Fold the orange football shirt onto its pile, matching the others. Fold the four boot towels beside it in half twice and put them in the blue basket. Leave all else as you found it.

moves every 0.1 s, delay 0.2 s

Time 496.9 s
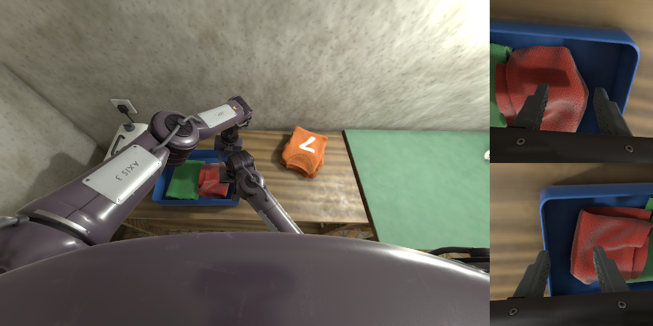C560 R485667323483598513402484493048e545618241 L477675356483598488599517497050e464570303 E500560

R494505500500503501500 L499497498e504503497
R497502499
hold
hold
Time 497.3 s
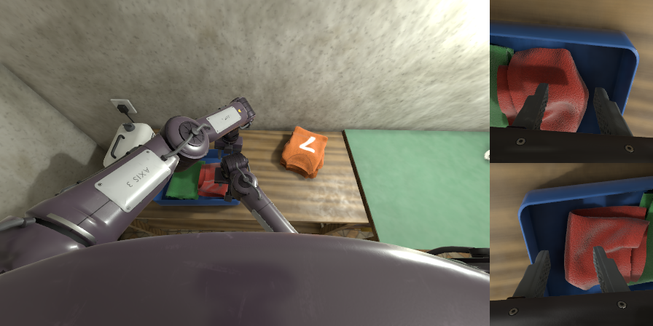C560 R481670323483598512401483498048e542618242 L478674356483598488598517497050e467571302 E500560

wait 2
R500498498500497499500 L494497496501496499500
R500497497500493499500 L490495495502493499500
R499497497501490499500 L487493496502490498500
R499497496502489499500 L487493494502489497500
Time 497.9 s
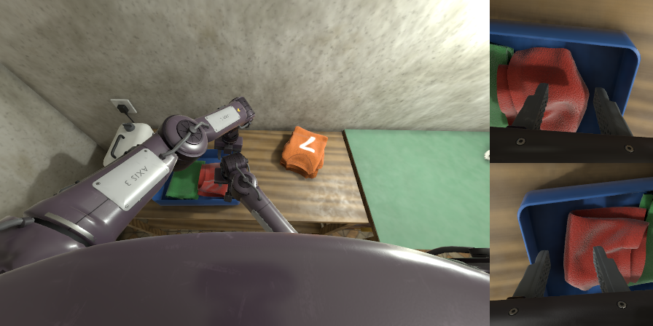C560 R481670323483598512401484495048e542618242 L476674356484598488599517501050e459569305 E500560

R500497495502488499500 L486493494503488497500
R500497495501488499500 L488494494503488498500
R500498497501492499500 L493496496501492499500
Re503500505 L498498497500497499500
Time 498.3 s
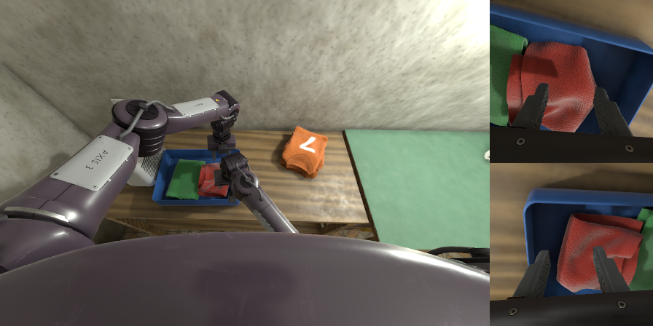C560 R481669322483598511404485478048e544618241 L471671355489599490597513519050e442564308 E500560

L501499498
Re502499507
Re502499509
hold
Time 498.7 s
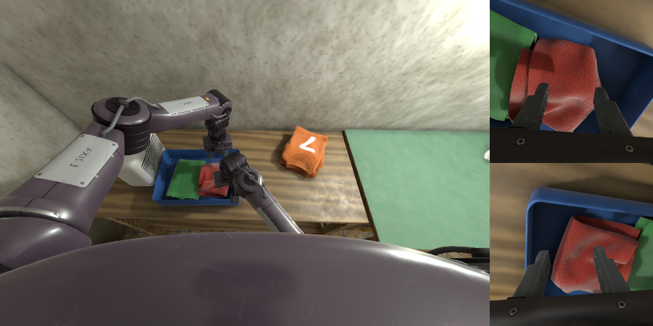C560 R481669321483598511405486473048e545618243 L470671354491599490597511524050e440564308 E500560

Re499499510
Re500499513
Re500498513 L500499498500500500497
R500499498500495500500 L495497496501495499497
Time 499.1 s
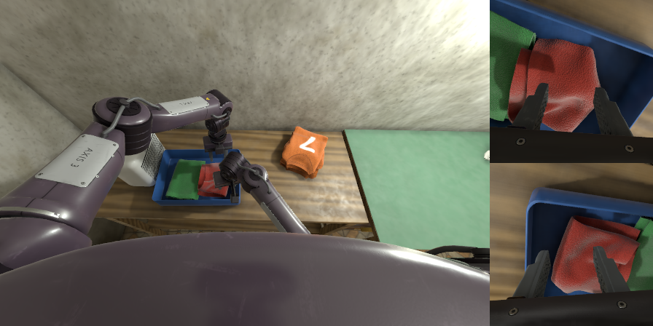C560 R481668321483598511405486473048e547618247 L470671354491599490597511523050e440564308 E500560

R499498497501489499500 L489495493502488498500
R498498496502485499500 L485494491502484497500
R498497496502483499500 L485495490502483497500
R498498497502483499500 L487495490502483497500
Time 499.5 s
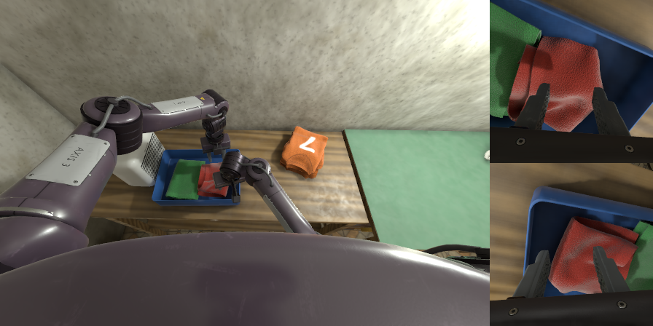C560 R481668321482598510409488460048e546618249 L466669352495599491592508538047e430563307 E500560

R498498498502483499500 L489495490502482497500
R499499498502483499500 L489496489502482497500
R499499498502483499500 L490498488501482496500
R498499499502482499500 L491499488501482496500
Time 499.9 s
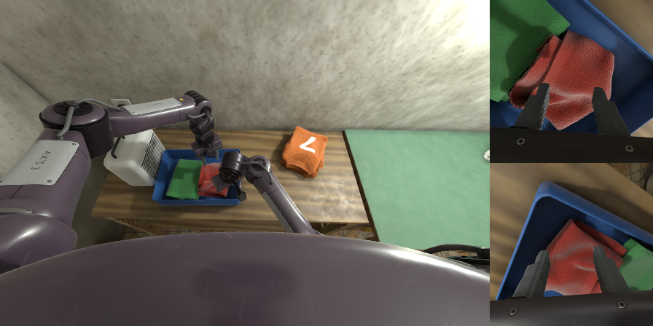C560 R480668320482598508423491437048e545617250 L460668348501600494579503562047e416564303 E500560

R497500499502482499500e496496513 L492499488501482497500
R497500500502483499500 L493499487500482497500
R498501500502483500500 L494500484500482497500
R497501501502483500500 L495501483500483496500
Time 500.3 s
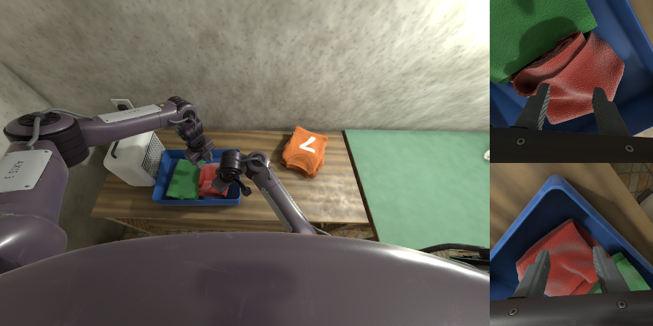C560 R479668320481598506440494420048e544616254 L457668344507600496561499579047e406566297 E500560

R497501501502484499500 L496501482499483496500
R496501501502484500500 L496501482499484497500
R496502502502485500500 L497502482499485497500
R497503503502486500500 L498503481499485497500
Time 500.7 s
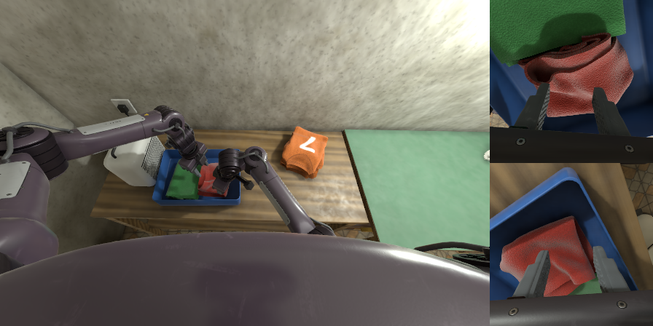C560 R477669321480598504465497406048e544615259 L454668336514599498535496593047e397568290 E500560

R497503502502486500500 L499503482499486498500
R497502502502488500500 L500503483499488498500e490500490
R497502502502489500500 L500503483499489497500
R497502502502490500500 L500502485499489498500
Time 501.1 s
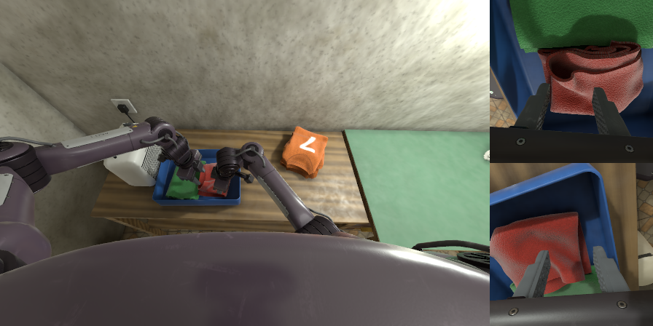C560 R475670322480598503484500401048e544613264 L453670329518598500517497599047e391569284 E500560

R497502502501491500500 L500502487499491498500
R499501501500494500500 L501501492499495499500
L501500496500498500500
hold
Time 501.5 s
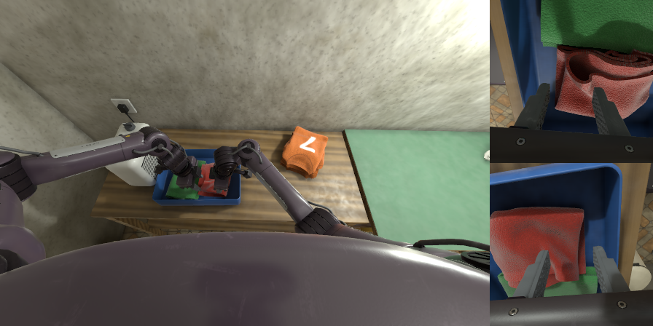C560 R473671323480598502498501400048e544611268 L453671323521598501502498600047e388569280 E500560

L501499499500500500500
L501500499
R501501499 L501501499
R502504499501500501500 L502503499
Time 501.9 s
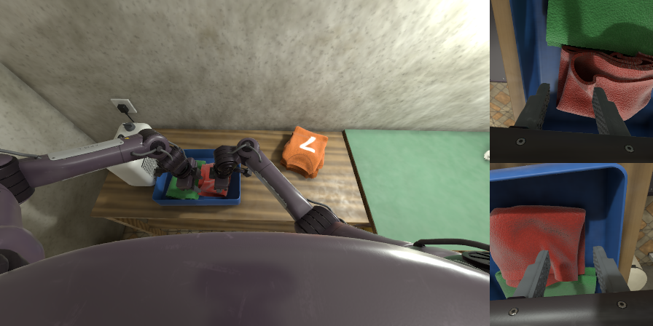C560 R473671323480598502499501400048e544611268 L453671323521598502501498600047e388569279 E500560

R502505498 L503505499
R503504498 L503505499
R502504499 L503505499
R502505499 L503505499
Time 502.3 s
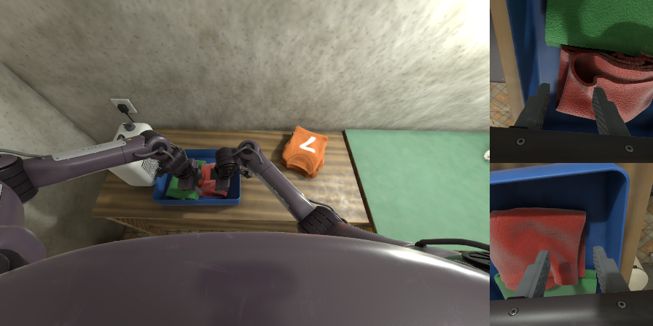C560 R474673323479598502499502400048e546612268 L454673323521598502501498600047e388570280 E500560

R502505499 L503504499
R502504499 L502504500
R502504499 L502504500
R502504498 L502504499
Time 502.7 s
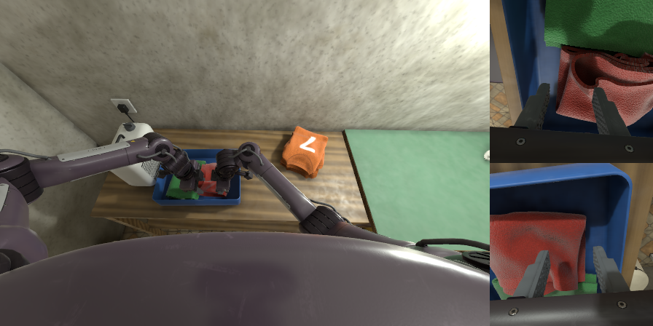C560 R474676323479598502499502400048e548612268 L455676323521598501501498600047e390571281 E500560

R501504498 L502505499
R501505499 L502505499
R501505499 L502505499
R501505499 L501505499
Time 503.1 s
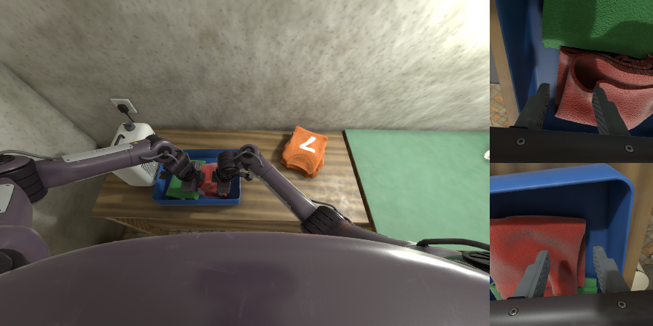C560 R474678323479598502499502400048e548612268 L455678323521598502501498600047e391573281 E500560

R502504499 L501504499
R502504499 L501504499
R501505499500500501500 L501505499
R501505499 L501505499
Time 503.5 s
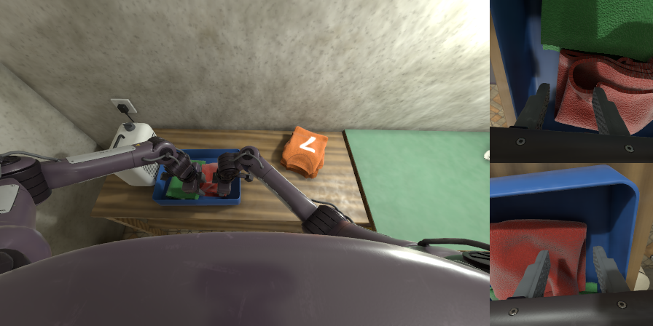C560 R475680323479598502499502400048e549612269 L455680323521598502501498600047e391574281 E500560

R501504499 L501505499
R500504499 L501505499
R500505499 L501505499
R501505499 L501505499
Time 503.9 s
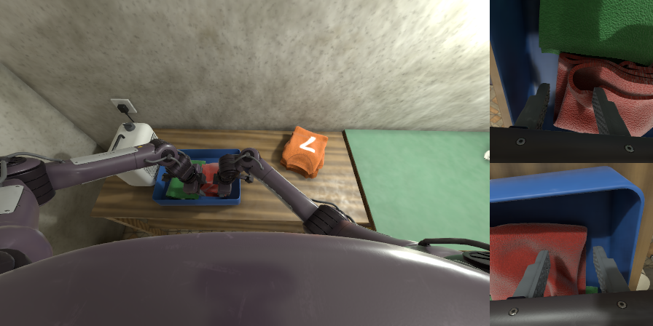C560 R474683323479598502499502400048e550611269 L455683323521598502501498600047e392575281 E500560

R501504499 L500504499
R501504499 L500504499
R501505499 L501505499
R501505499 L501505499
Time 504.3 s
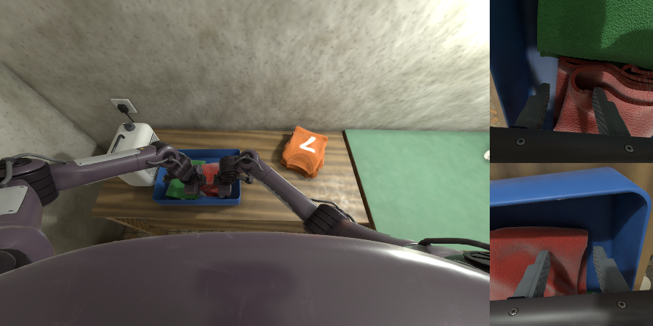C560 R474685323479598502499502400048e550611269 L455685323521598502501498600047e393576281 E500560

R501504499 L501504500
R501504499 L501505499
R501505499 L501505499
R501505499 L501505499
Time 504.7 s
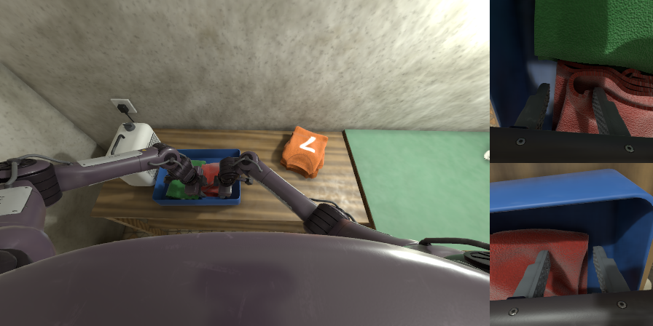C560 R475688323479598502499502400048e550611270 L455688323521598502501498600047e394577282 E500560

R501504499 L501504499
hold
hold
L500499499
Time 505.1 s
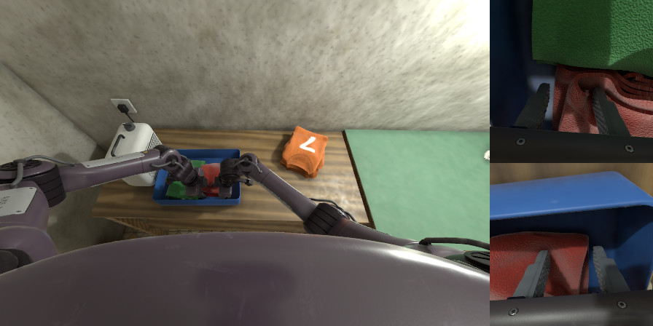C560 R475690323479598502499502400048e550611270 L455690323521598502501498600047e395578282 E500560

hold
R500500499502500500500 L501500499501500500500
R500501499504500500500 L501501499504500500500
R501502499506500500500 L500502499506500500500
R501502499507500499500 L500502499506500500500
R500501499505500500500 L500501499505500500500
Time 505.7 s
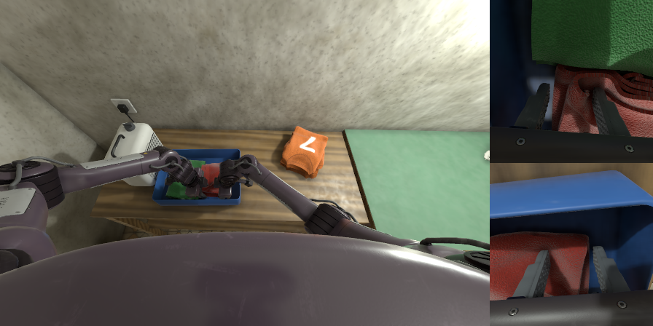C560 R475690323479597508499508400048e552612269 L455690323521598507501493600047e393578280 E500560

R501501499502500500500 L500500499503500500500
R501500499501500500500
hold
hold
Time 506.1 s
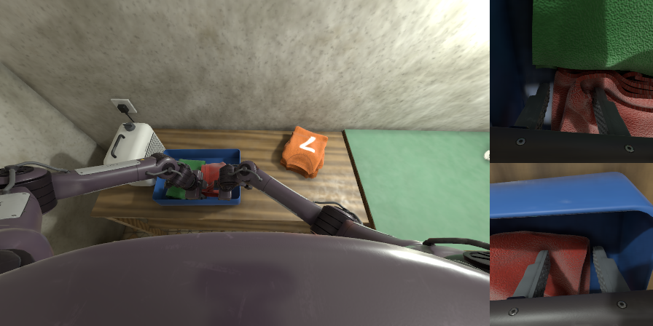C560 R474691323479597512499512401048e554612269 L455691323521597511501488599047e392578279 E500560

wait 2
L502500500
hold
L502499499
hold
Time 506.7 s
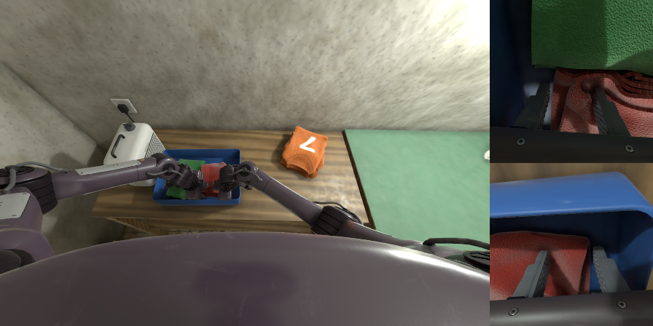C560 R474691323479597513499513401048e555612269 L455691323521597511501488599047e392579279 E500560

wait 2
L501501499
R500501499
L501502499
L501502500
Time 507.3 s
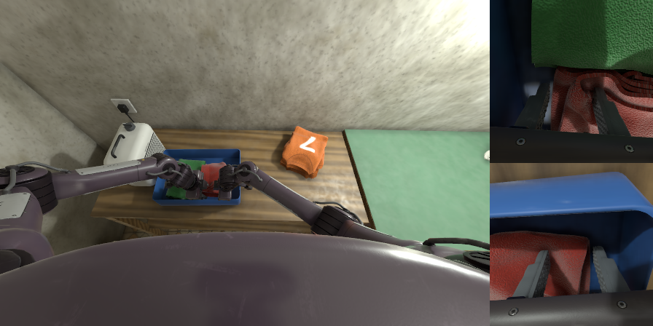C560 R474691323479597513499513401048e555612269 L455691323521597511501488599047e392579279 E500560

R501500500 L502502499
R501501500 L501502499
hold
R500500499500500500493 L500501499500500500493
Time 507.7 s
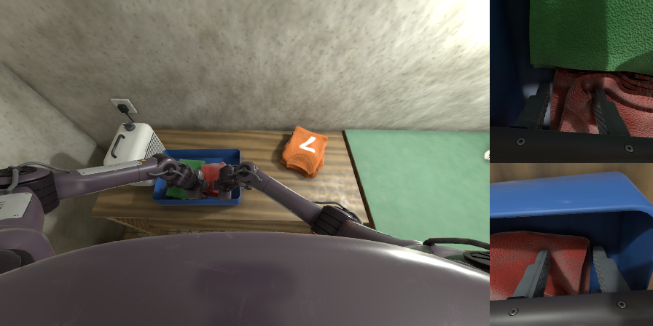C560 R474691323479597513499513401048e554612269 L456692324521597512501488599047e393579279 E500560

R500500500 L500501500
R501500502500500500486 L500501501499500500487
R501500502 L501501502
R501501502499500500490 L500501501499500501490
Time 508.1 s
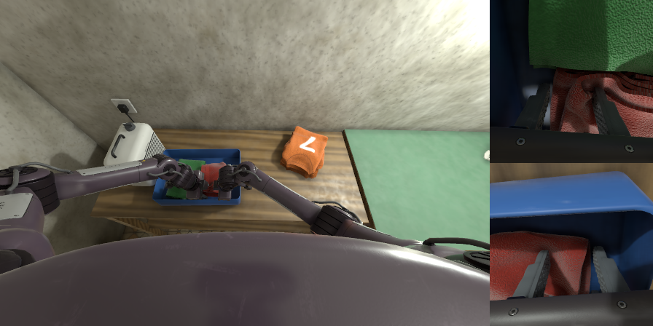C560 R474691324480597513499513401038e554612270 L456692325522597512501488599035e393579279 E500560

R501501501 L500501501500500501490
R501501501500500500490 L500502501500500501494
R501501502500500500490 L500502501
R501502502500500500492 L500502502499500500492
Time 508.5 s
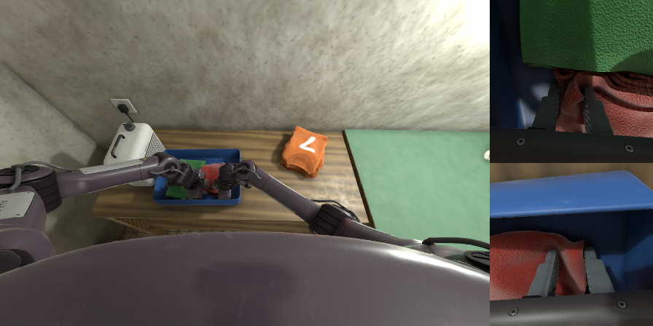C560 R474691325479597513499513401019e553611270 L456692326521597512501488599020e393579280 E500560

R502502503 L500502503
R502502502500500500493 L499502503500500501493
R502502503 L499502503500499501493
R502502503499500500494 L499503502500499501495
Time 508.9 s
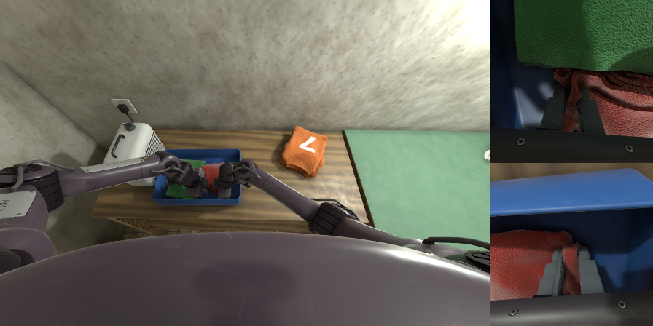C560 R474691326479597513499513401013e553611271 L456691327521597511501488599009e394580281 E500560

R503502503499500500494 L499502503500500500495
R503502502500500499495 L499502503
R502502501500500499495
R502502500500500500495
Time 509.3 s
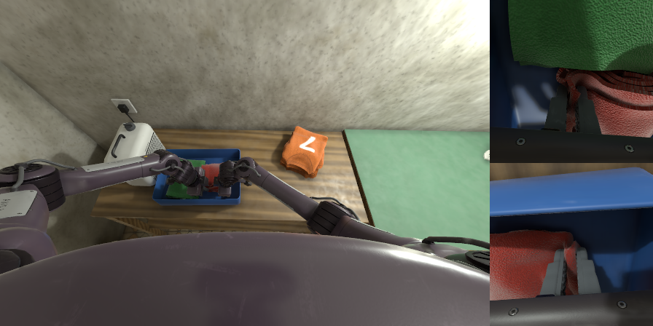C560 R474691328479597513499513401011e552611272 L456691328522597511501488599008e394580281 E500560

hold
R502503500
hold
hold
R503498500 L499498501501499501500
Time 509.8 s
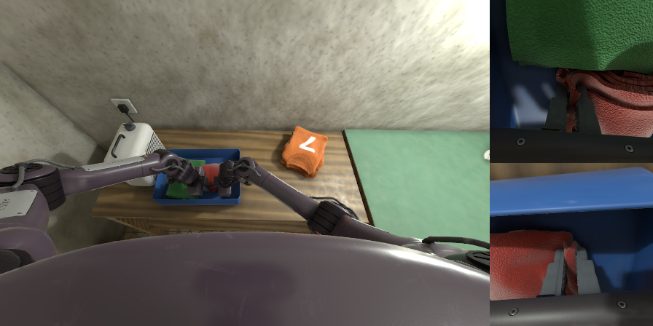C560 R474691328479597513499513401011e552610272 L456691328522597511501488599008e394580281 E500560

R503494501 L499494502
R503491502500500499500 L499491503501500501500
R503488501501500499500 L499488503502500501500
R503486501 L500486502
